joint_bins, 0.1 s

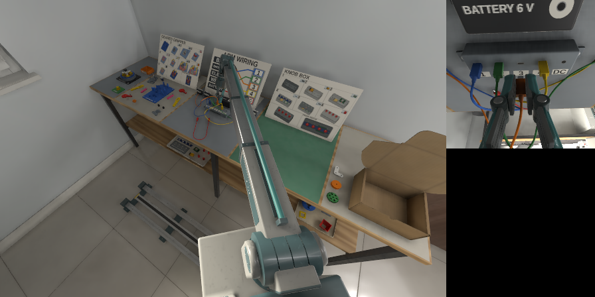R joints 3 91 242 256 16 -110 -137, 938 13 882, -30 27 -91, -68 -74 1, 12. Torso joints 579. Base. Camera 29 156 1561, 60 -11 -79, -19 -98 0

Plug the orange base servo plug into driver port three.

128 127 128 128 128 128 128 0 128 128 128 128
